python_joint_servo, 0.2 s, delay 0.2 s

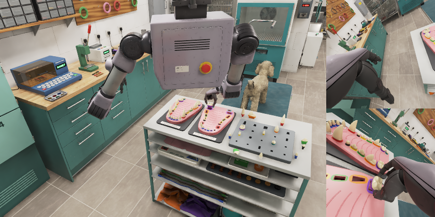R joints 23 4 61 35 -61 -59, 558 -222 78, 0 1 -100, 68 73 0, 24, tips 14 19 124, 23 72 126, 5 45 63, -12 43 55, -28 40 51. L joints -6 35 124 25 -76 19, 445 381 298, 0 0 -100, -100 0 0, 96, tips 15 12 123, 26 -105 124, 5 -106 125, -16 -106 122, -40 -102 103. Torso joints 702. Base. Camera -873 98 922, 85 2 -52, -1 -100 -5
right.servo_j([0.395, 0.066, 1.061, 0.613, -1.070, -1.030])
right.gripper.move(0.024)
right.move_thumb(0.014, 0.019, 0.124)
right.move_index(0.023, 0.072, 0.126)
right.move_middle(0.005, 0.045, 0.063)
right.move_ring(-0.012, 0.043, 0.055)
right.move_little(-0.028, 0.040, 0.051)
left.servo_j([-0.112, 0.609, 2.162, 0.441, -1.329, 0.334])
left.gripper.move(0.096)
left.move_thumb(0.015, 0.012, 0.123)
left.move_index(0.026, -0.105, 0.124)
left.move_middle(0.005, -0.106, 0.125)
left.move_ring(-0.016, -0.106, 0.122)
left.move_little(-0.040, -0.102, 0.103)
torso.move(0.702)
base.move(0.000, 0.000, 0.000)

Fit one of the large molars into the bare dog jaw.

right.servo_j([0.418, 0.062, 1.017, 0.620, -1.062, -1.060])
right.gripper.move(0.009)
right.move_thumb(0.017, 0.036, 0.120)
right.move_index(0.021, 0.055, 0.121)
right.move_ring(-0.012, 0.042, 0.056)
right.move_little(-0.027, 0.040, 0.051)
left.servo_j([-0.112, 0.611, 2.161, 0.443, -1.329, 0.335])
